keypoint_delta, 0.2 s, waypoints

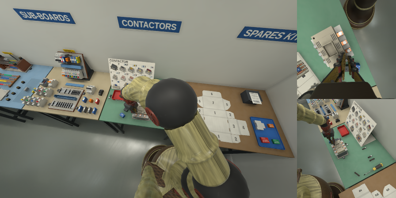R -115 802 322, 1 100 0, -52 0 -85, 8. Camera 933, 0 88 47, 100 0 0

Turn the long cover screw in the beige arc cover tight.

R501499500497500494499499504
